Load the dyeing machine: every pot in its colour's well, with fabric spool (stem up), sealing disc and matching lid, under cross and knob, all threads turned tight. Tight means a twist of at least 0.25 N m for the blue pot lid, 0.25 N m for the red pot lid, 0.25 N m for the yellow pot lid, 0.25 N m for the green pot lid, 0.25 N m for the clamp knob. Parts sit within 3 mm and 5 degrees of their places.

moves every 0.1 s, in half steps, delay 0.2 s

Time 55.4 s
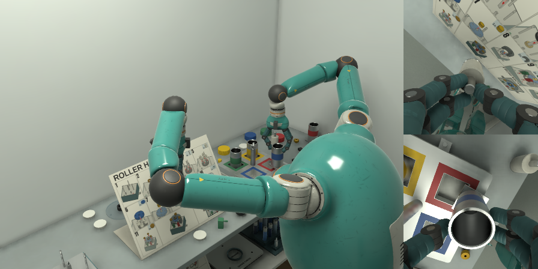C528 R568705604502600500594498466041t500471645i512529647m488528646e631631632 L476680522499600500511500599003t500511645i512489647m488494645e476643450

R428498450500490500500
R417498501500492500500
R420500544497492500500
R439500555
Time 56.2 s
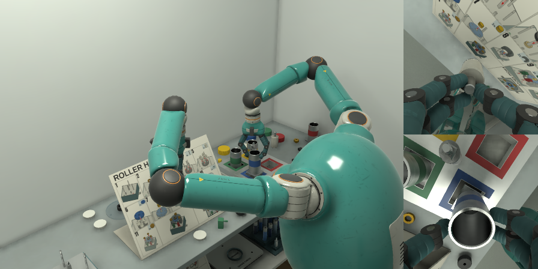C528 R543706600503600499597497475041t500471645i512528647m488528646e607631630 L476680522499600500511500599003t500511645i512489647m488494645e476643450

hold
R504500499504500502500
R508506497505500504500
R505510496505500504500
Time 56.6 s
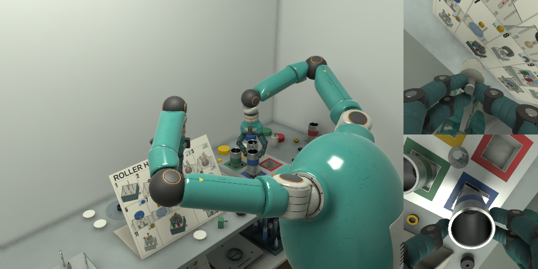C528 R543706600503600499597497475041t500471645i512528647m488528646e608631630 L476681522499600500511500599003t500511645i512489647m488494645e476643450

R503510498
R500510500
R500510500
hold
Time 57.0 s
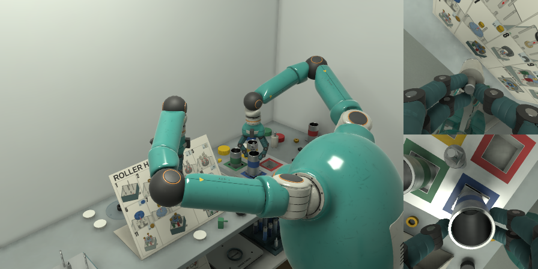C528 R544708600501600502597500475041t500471645i512529647m488528646e607631631 L476680522499600500511500599003t500511645i512489647m488494645e476643450

Lt500497499i500508497
hold
hold
R500512500
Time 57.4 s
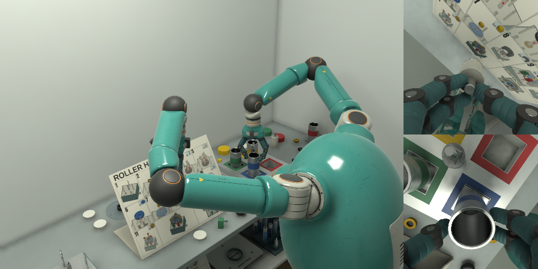C528 R544710600501600502597500475041t500471645i512529647m488528646e607632631 L476680522499600500511500599003t500511645i512489647m488494645e476643450

R500524500
R500524500
R500514500
R502506499
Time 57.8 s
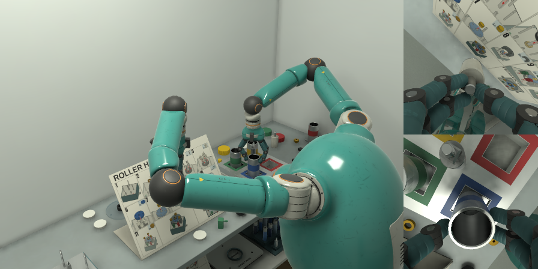C528 R544713600501600502597500475041t500471645i512529647m488528646e606634631 L476681522499600500511500599003t500511645i512489647m488494645e476643450

hold
R500500500
hold
R500502500t500511498i500491498m500492499
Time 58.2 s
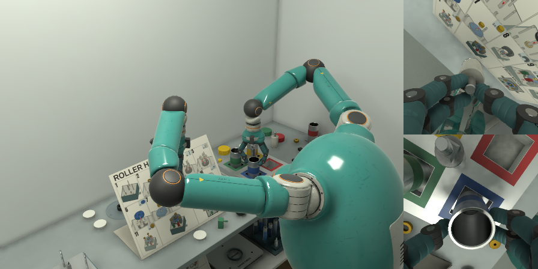C528 R544715600501600502597500475041t500471645i512529647m488528646e606634631 L476681522499600500511500599003t500511645i512489647m488494645e476643449

Rt500504499i500497499m500497499
Rt500499500i500501500m500501500
Rt500498500i500502500m500502500
R500498500t500497500i500503500m500503500
R500480500t500496500i500504500m500504500
R498458501500504500500t500492500i500508500m500508500
R501434504500520500500i500506500
R509424511500538500500t500497500i500503500m500504500
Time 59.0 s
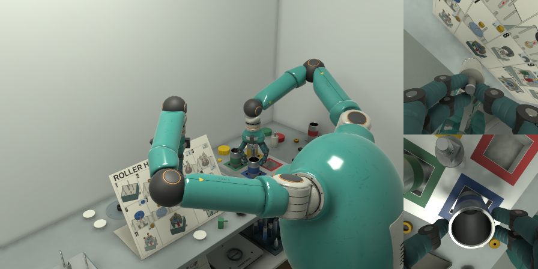C528 R544712600501600502597500475049t500466645i512533647m488532646e607633631 L476681522499600500511500599003t500511645i512489647m488494645e476643450

R531440534501558502500t500496500i500505500m500505500e556472497
R557466560503574500500i500504500e581484503
R569482573502578499500e596496506
R575490576500576500500t500498500
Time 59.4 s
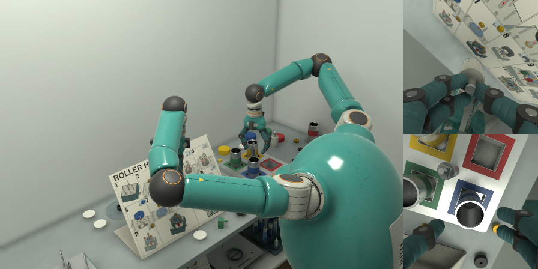C528 R548699605500600502583501444061t500461645i512539647m488539646e619627631 L476681522499600500511500599003t500511645i512489647m488494645e476643449

R575494576502574499500
R573494578503572500500
R572498576503572500500
R573498578502572499500
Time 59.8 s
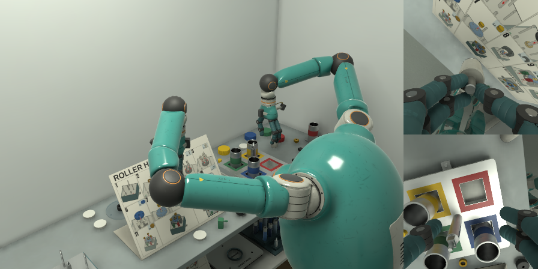C528 R565697622500600501539501408066t500458645i512541647m488541646e640630631 L476680522499600500511500599003t500511645i512489647m488494645e476643449

R573498578502570499500
R573500578502570499500
R573500578502570499500
R573500578502570499500
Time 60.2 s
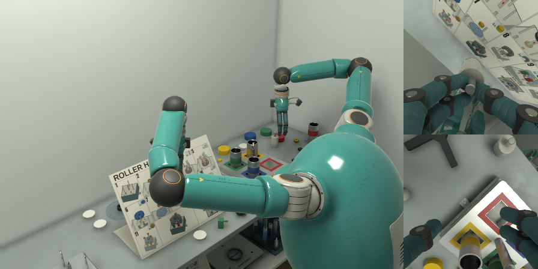C528 R581696639500600501485501401066t500458645i512541647m488541646e656635628 L476681522499600500511500599003t500511645i512489647m488494645e476643449

R573500578502570499500
R573500578502570499500
R573500578502570499500
R573500578503572498500
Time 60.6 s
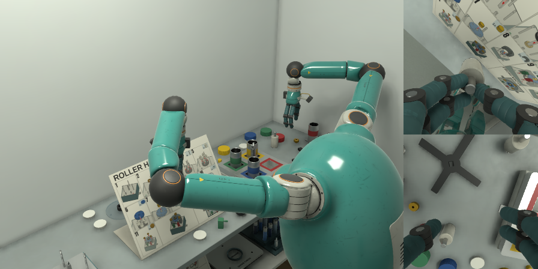C528 R597696656500600500437500423066t500458645i512541647m488541646e665639624 L476680522499600500511500599003t500511645i512489647m488494645e476643449

R570502577503572498500
R570504577502572499500
R573506578502574499500
R571512574502574499500
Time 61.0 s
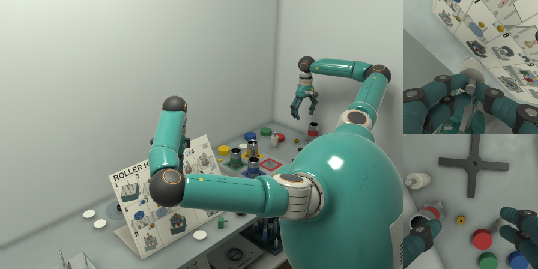C528 R613697673501600500406500467066t500458645i512541647m488541646e668640623 L476680522499600500511500599003t500511645i512489647m488494645e476643449

R555534558502570499500
R539556541503560498500
R520562520503538498500
R506552505502516499500
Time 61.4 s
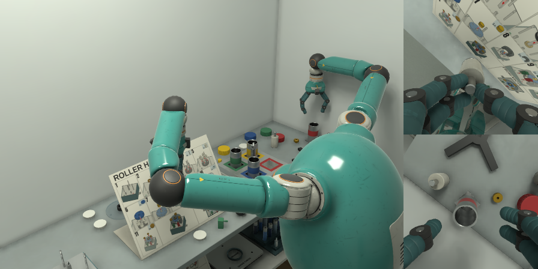C528 R627702687500600499402500521066t500458645i512541647m488541646e665641625 L476680522499600500511500599003t500511645i512489647m488494645e476643449

R500530500
R499510498
hold
hold
